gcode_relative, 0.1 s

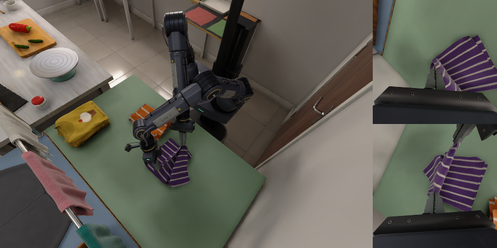R 452 144 916, 40 44 -81, 40 -87 -27, 2. L 629 137 917, 14 45 -88, -71 -58 -40, 2. Base. Camera 773 366 1747, -43 -29 -86, -65 75 7

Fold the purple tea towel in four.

T1 G91 G1 X-0.5 Y-8.7 Z-6.7 A0.9 B-0.1 C0.0 S1.7
T2 G91 G1 X-0.3 Y-9.6 Z-6.3 A1.3 B-0.3 C0.0 S0.0
